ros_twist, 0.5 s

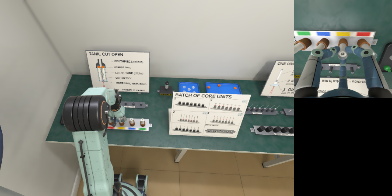R 393 32 81, -1 -2 -100, 50 86 -2, 16, tips 0 -17 145, 14 7 145, -14 9 145. Base. Camera -31 -171 996, 54 4 -84, 4 -100 -2

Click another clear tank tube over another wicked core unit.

twist: {linear: {x: 0.000, y: 0.000, z: 0.030}, angular: {x: 0.00, y: 0.00, z: 0.00}}
gripper: {position: 0.014}
thumb: {thumb_x: 0.000, thumb_y: 0.000, thumb_z: 0.000}
index: {index_x: 0.000, index_y: 0.000, index_z: 0.000}
middle: {middle_x: 0.000, middle_y: 0.000, middle_z: 0.000}
cmd_vel: {linear: {x: 0.000, y: 0.000}, angular: {z: 0.000}}
